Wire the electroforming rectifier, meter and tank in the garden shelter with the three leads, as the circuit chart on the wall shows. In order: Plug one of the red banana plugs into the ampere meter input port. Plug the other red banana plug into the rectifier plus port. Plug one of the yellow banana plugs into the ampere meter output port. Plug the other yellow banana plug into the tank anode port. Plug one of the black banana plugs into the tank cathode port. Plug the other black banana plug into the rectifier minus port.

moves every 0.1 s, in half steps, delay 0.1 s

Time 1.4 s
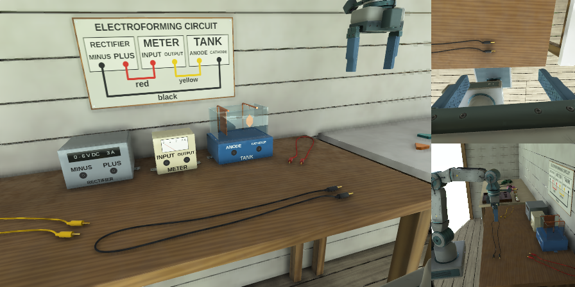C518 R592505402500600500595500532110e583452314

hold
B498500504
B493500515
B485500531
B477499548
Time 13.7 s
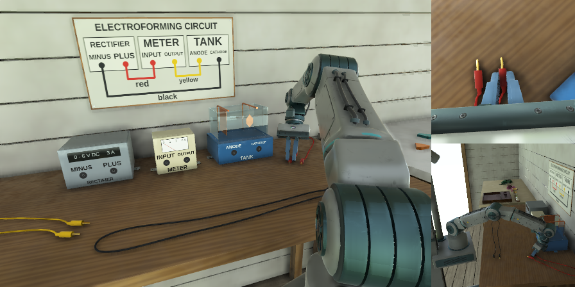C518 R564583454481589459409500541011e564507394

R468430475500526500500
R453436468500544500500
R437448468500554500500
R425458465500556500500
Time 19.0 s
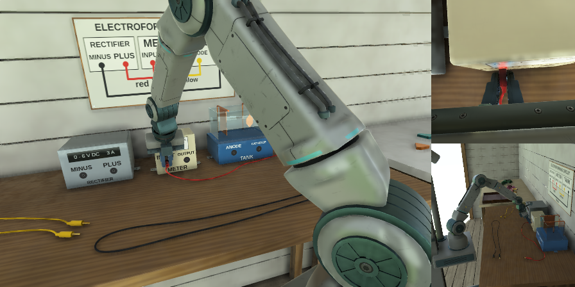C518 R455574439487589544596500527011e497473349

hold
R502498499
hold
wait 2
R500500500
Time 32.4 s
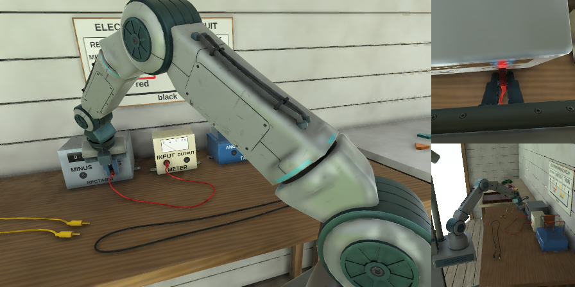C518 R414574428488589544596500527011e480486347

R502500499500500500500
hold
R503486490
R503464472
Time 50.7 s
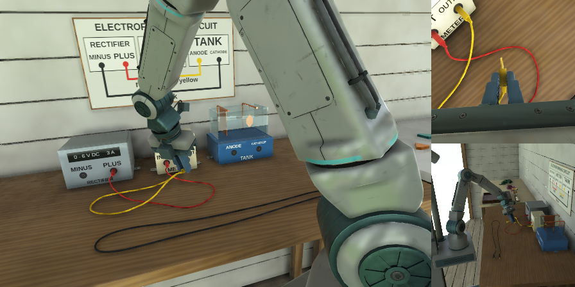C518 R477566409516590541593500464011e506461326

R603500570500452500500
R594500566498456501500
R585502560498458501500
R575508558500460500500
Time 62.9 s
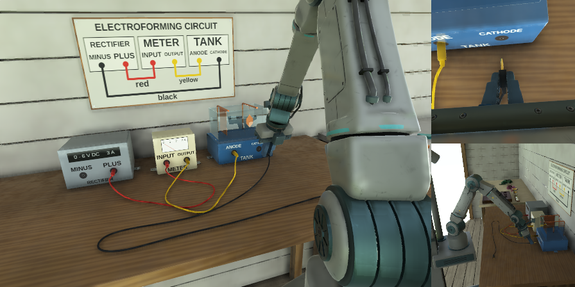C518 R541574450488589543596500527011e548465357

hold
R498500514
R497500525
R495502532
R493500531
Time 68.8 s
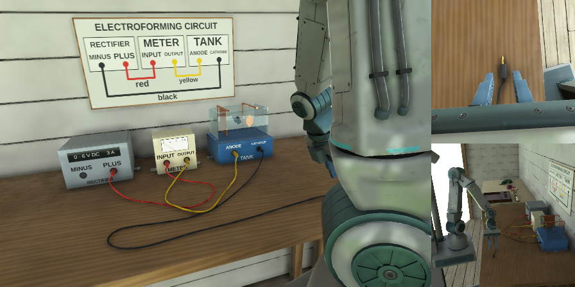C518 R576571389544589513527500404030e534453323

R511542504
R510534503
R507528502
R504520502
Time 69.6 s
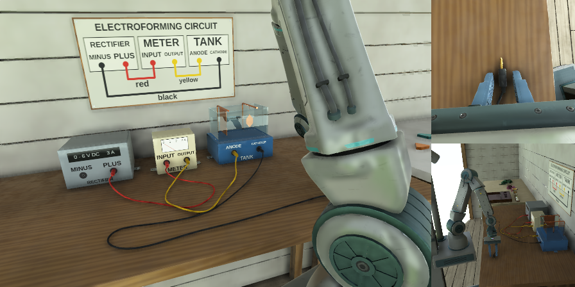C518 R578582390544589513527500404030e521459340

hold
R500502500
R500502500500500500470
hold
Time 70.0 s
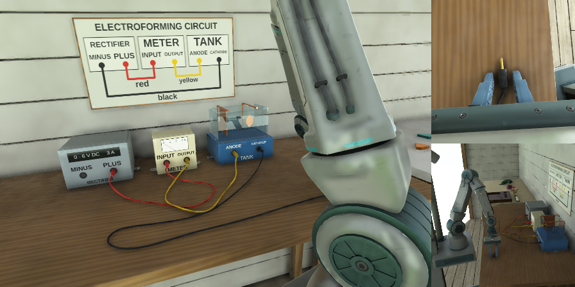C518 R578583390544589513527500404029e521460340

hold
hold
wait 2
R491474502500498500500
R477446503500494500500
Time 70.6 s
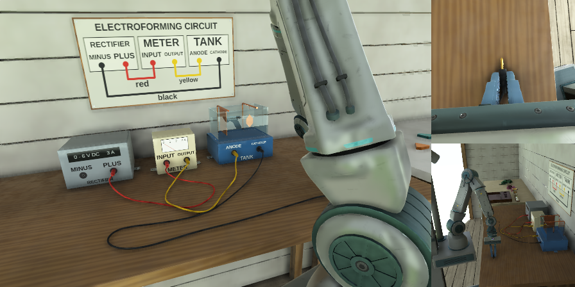C518 R578583390544589513527500404011e521460340

R451430502500486500500e584460394
R430432504498478501500e638466395
R406444510500470500500e637480421
R385462511500466500500e582494462
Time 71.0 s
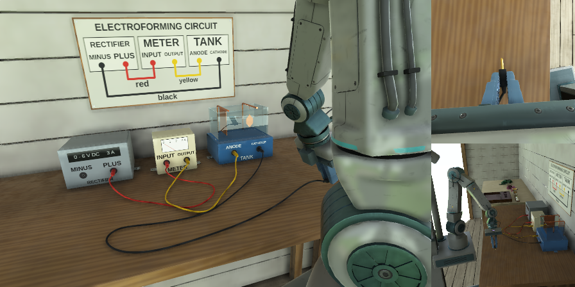C518 R567569391541589517538500408011e536453322

R367480512500466497500e514500489
R360494513500466500500
R362500511500466500500
R362500511498464501500
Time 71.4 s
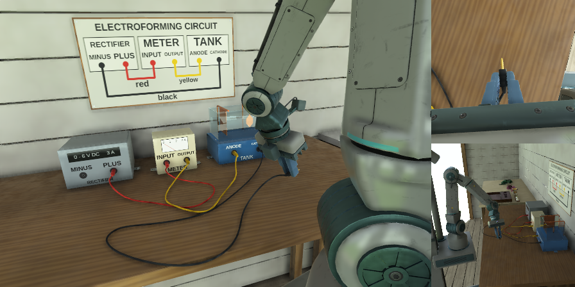C518 R541566393537589527559500419011e544453318

R362500511498464501500
R362500511500464503500
R362502511501466502500
R361502510501466502500
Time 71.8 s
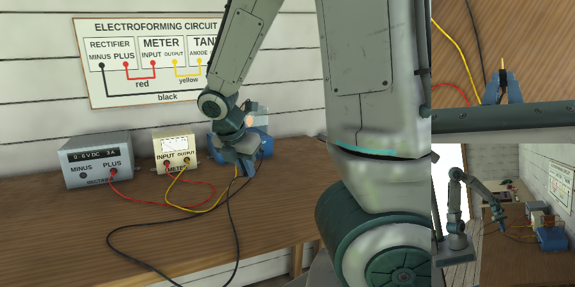C518 R514566395529589535577500436011e531453319

R361500510500466500500e424516496
R361500510498464501500e426518497
R361500510498464501500
R362500511501464502500
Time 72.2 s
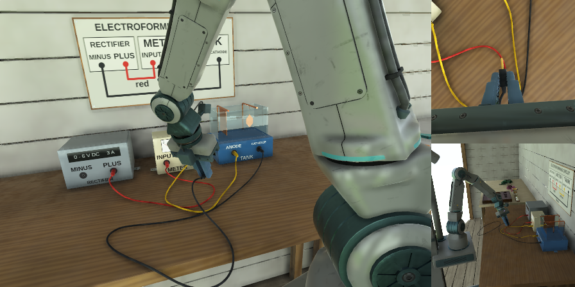C518 R485566397521589540590499456011e515457319

R363500510501466502500
R362500509501466502500
R362500509498466501500
R362500511498464501500
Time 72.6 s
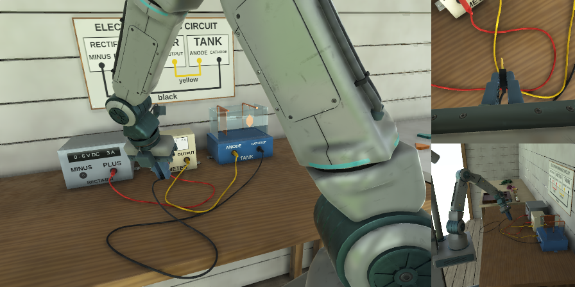C518 R458566399510589545598499479011e502462320

R362500511501464502500
R362500509501464502500
R362500509501466502500
R365502512501466502500
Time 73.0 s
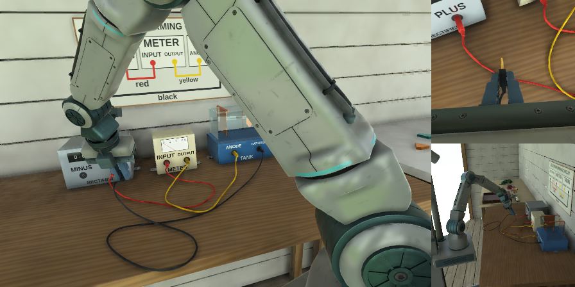C518 R433566401501589545600499500011e490469324

R374508517500468503500
R386516520500470503500
R408524526501480502500
R428530528501490502500
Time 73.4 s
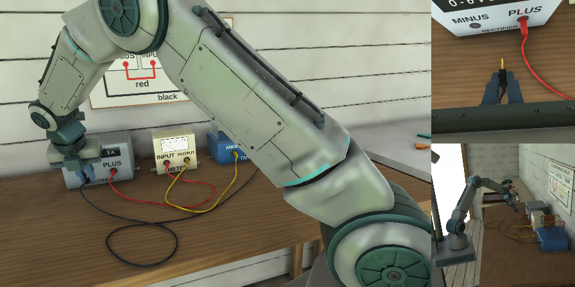C518 R405568404489589544597500524011e479479332

R450528527
R467526526
R481516518
R492508509500500500500
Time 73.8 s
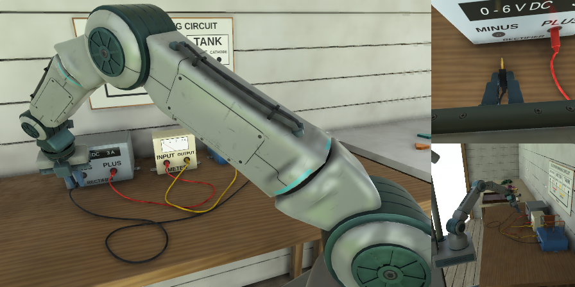C518 R395574409488589544596500526011e472490337

hold
hold
hold
R497498512503500500500
R495496526
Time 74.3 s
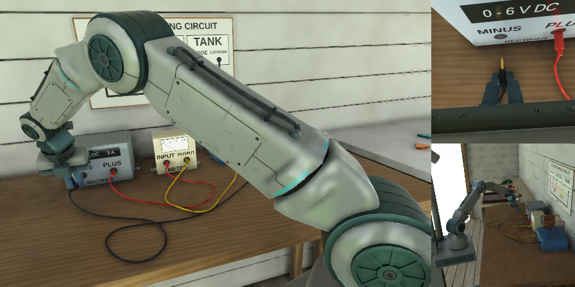C518 R395575410488589544596500526011e471491338

R494498535503498500500
R493500533
R492500526
R493498523
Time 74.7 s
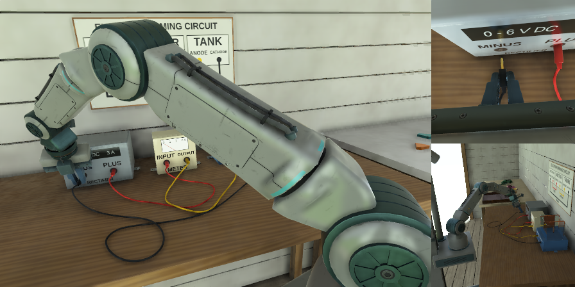C518 R394574416488588545596500527011e470494342

R495500519
R496500518
R494498522
R494498525501500502500
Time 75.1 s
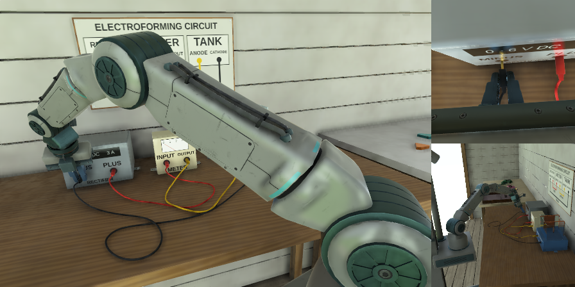C518 R393574419488588545596500527011e469497344

R492498526
R494498528
hold
R496500521
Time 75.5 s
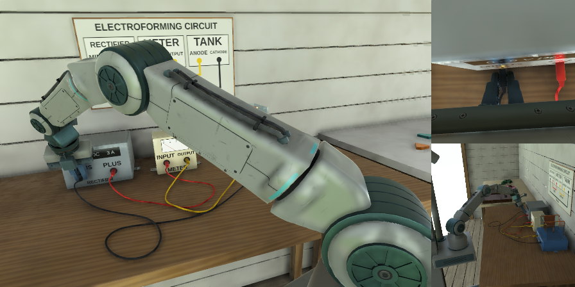C518 R392574422488589544596499527011e468501347

hold
hold
R499498506
R502498499
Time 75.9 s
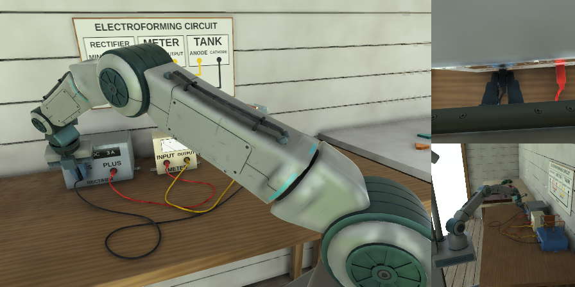C518 R392574422488589544596500527011e468501348

R503498498504500502500
R503498498
R503498498
R503498498
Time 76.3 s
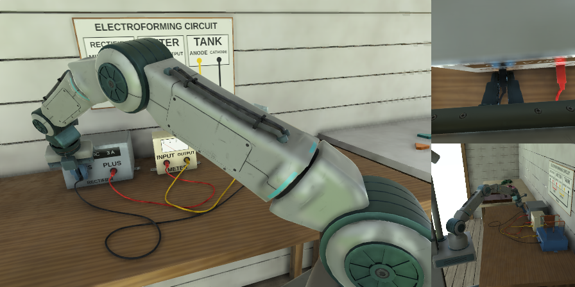C518 R392574422487588545596500527011e469499347

hold
R502498499500500500500 B500500500
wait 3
R500500500
hold
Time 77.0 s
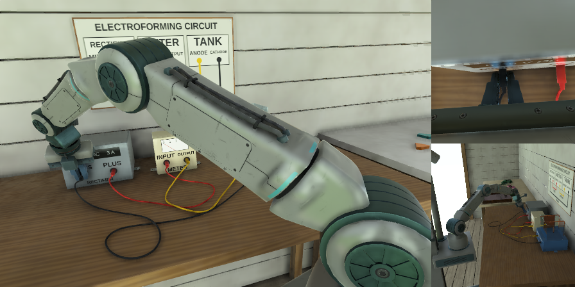C518 R392574422487588545596501527011e469499346

hold
hold
R500500500500500500519
hold
hold
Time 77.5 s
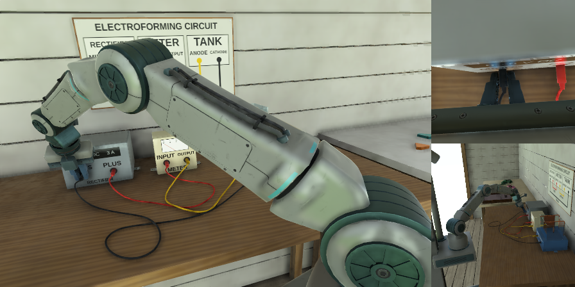C518 R392574422487588545596500527028e469499346

hold
R502494496
R505474486
R508448471
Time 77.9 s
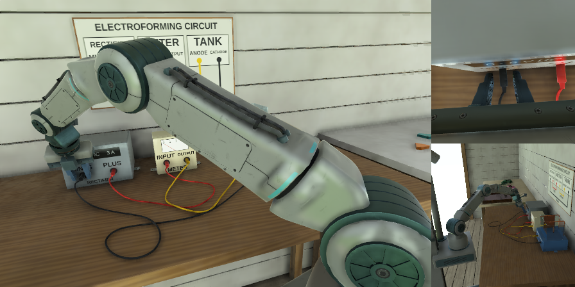C518 R392574422487588545596500527030e469499346

R513426455
R517416444
R519414440
R519420437
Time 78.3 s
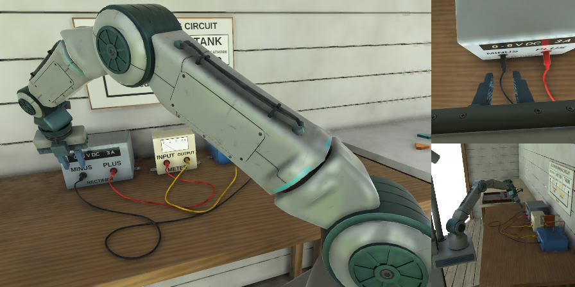C518 R394559413487588545596501527030e473489340

R517432441
R515440448
R512450457
R510462467
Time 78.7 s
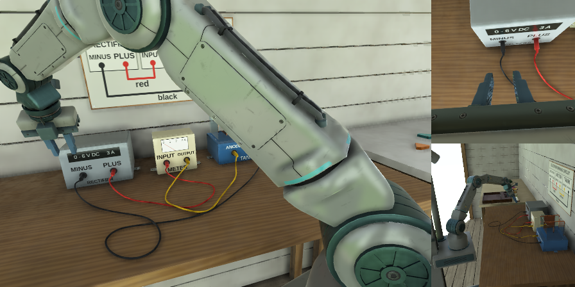C518 R398545401487588545596501527030e480479332

R506478482
R502494493
hold
hold
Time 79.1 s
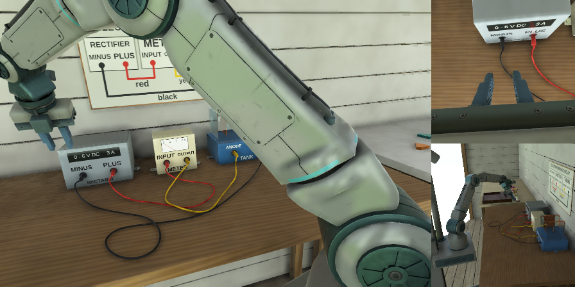C518 R399542398487588545596500527030e482476329

hold
hold
hold
hold
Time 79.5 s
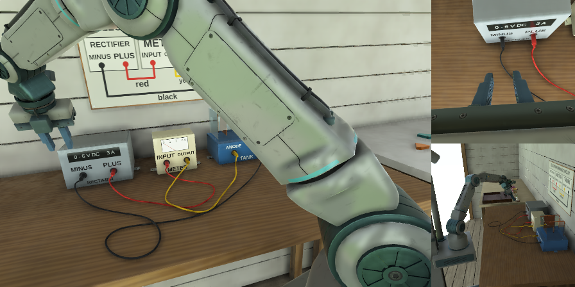C518 R398542398487588545596500527030e482476329

hold
hold
hold
hold
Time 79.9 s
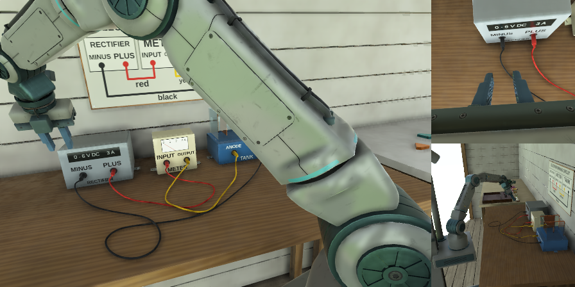C518 R398542398487588545596500527030e482476329

done
